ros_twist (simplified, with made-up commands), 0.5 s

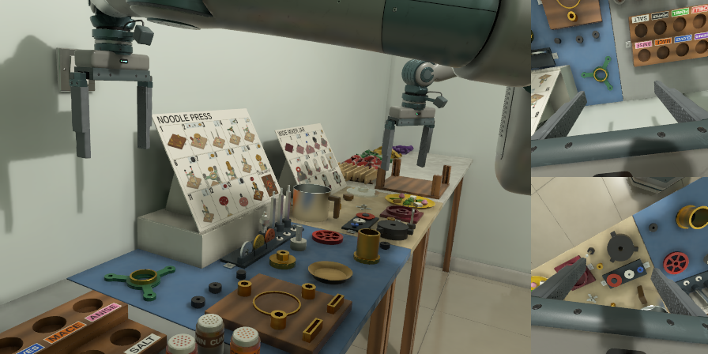R 355 -492 225, 5 -8 -100, 62 79 -3, 123. L 752 224 312, 0 0 -100, 4 100 0, 128. Base. Camera 151 808 449, 44 -87 -22, -89 -46 5

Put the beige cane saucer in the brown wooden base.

right_twist: {linear: {x: 0.017, y: 0.092, z: -0.029}, angular: {x: 0.16, y: 0.04, z: 0.21}}
right_gripper: {position: 0.123}
left_twist: {linear: {x: 0.000, y: 0.000, z: 0.000}, angular: {x: 0.00, y: 0.00, z: 0.00}}
left_gripper: {position: 0.128}
cmd_vel: {linear: {x: 0.000, y: 0.000}, angular: {z: 0.000}}
